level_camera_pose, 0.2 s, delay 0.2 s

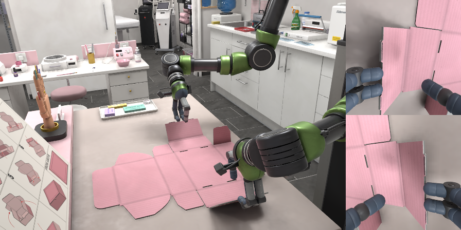R 16 465 1024, 9 94 -34, -26 35 90, 48, tips 0 -32 129, 12 33 130, -12 33 130. L 137 465 608, -11 93 34, -27 -36 89, 48, tips 0 32 129, 12 -33 130, -12 -33 130. Base. Camera 527, -2 39 92, 100 5 0
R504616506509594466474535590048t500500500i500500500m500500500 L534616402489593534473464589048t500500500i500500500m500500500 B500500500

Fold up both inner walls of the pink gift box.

R506619498510594468474534590040t500501501i500492500m500491500 L532619410490594532473466590040t500501500i500508499m500509500
